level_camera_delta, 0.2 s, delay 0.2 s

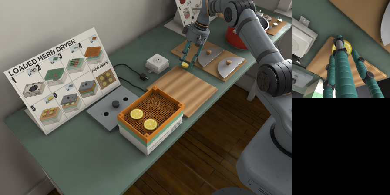R 197 843 999, -28 95 -15, 77 31 56, 51. Base. Camera 888, 0 74 67, 100 0 0

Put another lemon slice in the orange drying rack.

R464449433505508492499 B500500500
